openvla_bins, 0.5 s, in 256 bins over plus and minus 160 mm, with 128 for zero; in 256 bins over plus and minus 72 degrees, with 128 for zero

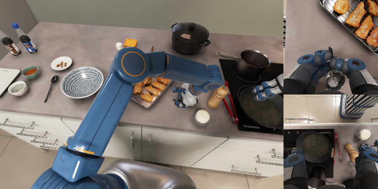R 479 6 508, 0 59 81, -98 -15 11, 115, tips 0 -72 116, 15 70 117, -15 70 117. L 185 26 719, -29 40 87, -4 -91 41, 0, tips 0 9 107, 15 -8 112, -15 -8 112. Camera 657, 0 -59 -81

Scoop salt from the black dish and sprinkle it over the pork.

128 128 128 128 128 128 255 128 128 128 128 128 128 128 128 128 125 132 136 72 139 95 0 128 128 128 128 128 128 128 128 128
